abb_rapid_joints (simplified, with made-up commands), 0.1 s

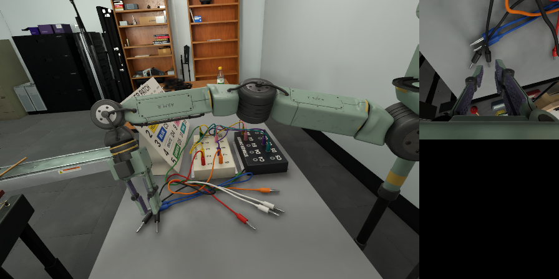R joints 8 101 -104 39 -50 100 107, 833 187 61, -33 25 -91, -93 -27 26, 24. Torso joints 599. Base. Camera 579 494 447, 22 -84 -49, -97 -22 -6
MoveAbsJ [8.5,100.6,-103.6,38.7,-50.4,99.7,107.3], v10, fine, tool0;
g_MoveTo 24.4;
Set_torso [599.0];
Set_base [0.0,0.0,0.0];

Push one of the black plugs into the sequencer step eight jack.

MoveAbsJ [14.1,100.8,-102.1,47.4,-47.6,93.3,118.1], v400, fine, tool0;
g_MoveTo 31.9;
Set_base [0.1,-0.2,0.0];
